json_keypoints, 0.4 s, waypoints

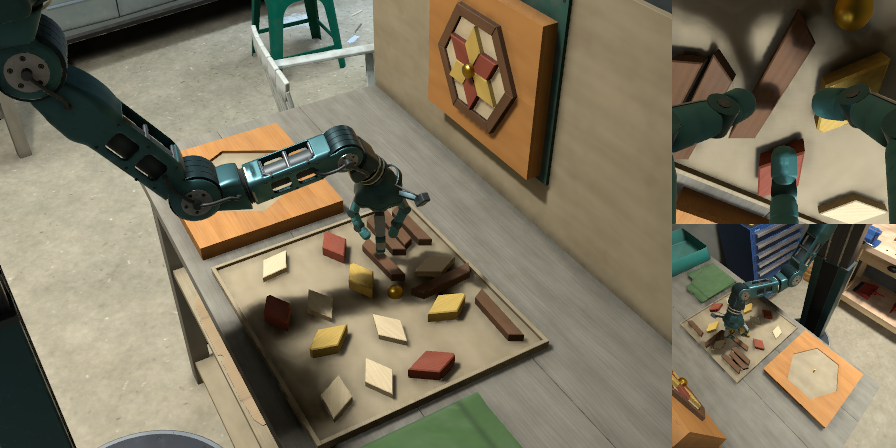R 593 -117 92, 0 0 -100, -100 -1 0, 42, tips 0 -29 152, 25 15 153, -25 15 153. Base. Camera -34 -1170 1098, 35 70 -62, 87 -49 -6
{"arm": {"points": [592.9, -116.8, 211.9, 623.9, -116.8, 92.0, 562.3, -117.5, 91.9], "thumb": [0.0, -29.1, 152.3], "index": [25.1, 14.5, 152.7], "middle": [-25.2, 14.5, 152.7]}, "base": [0.0, 0.0, 0.000]}

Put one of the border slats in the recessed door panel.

{"arm": {"points": [595.1, -107.6, 151.5, 626.2, -107.6, 31.6, 564.3, -108.4, 31.5], "thumb": [0.0, -28.7, 153.1], "index": [25.5, 14.6, 152.8], "middle": [-25.6, 14.6, 152.8]}}
